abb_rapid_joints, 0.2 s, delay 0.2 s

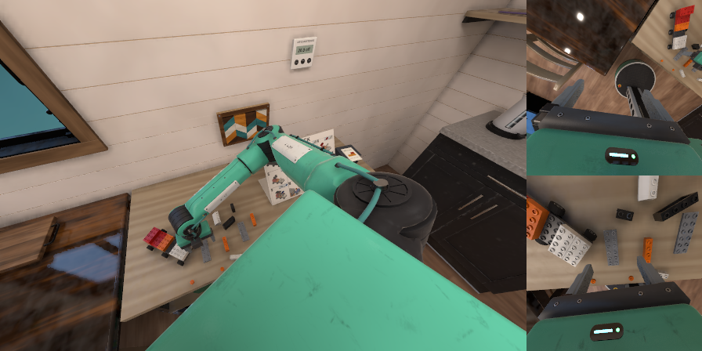R joints 68 27 -106 105 -118 72 103, 463 -69 92, 1 -1 -100, -31 -95 0, 83. L joints 143 78 -122 129 111 -100 50, 391 375 500, 0 0 -100, 0 -100 0, 110. Torso joints 772. Base. Head -46 49. Camera 110 -54 797, 46 -48 -75, -72 -70 0
T_ROB_R: MoveAbsJ [68.2,26.9,-105.8,104.6,-117.7,71.7,103.2], vmax, fine, tool0;
T_ROB_R: g_MoveTo 83.1;
T_ROB_L: MoveAbsJ [143.5,78.2,-122.2,129.2,110.6,-99.5,49.8], vmax, fine, tool0;
T_ROB_L: g_MoveTo 110.0;
Set_torso [771.6];
Set_base [0.0,0.0,0.0];
Set_head [-45.9,48.6];

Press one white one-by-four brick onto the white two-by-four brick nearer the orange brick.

T_ROB_R: MoveAbsJ [60.3,37.7,-107.8,118.6,-130.4,73.0,128.3], vmax, fine, tool0;
T_ROB_L: MoveAbsJ [143.4,78.2,-122.2,129.1,110.5,-99.5,49.7], vmax, fine, tool0;
Set_base [0.0,-0.1,0.0];
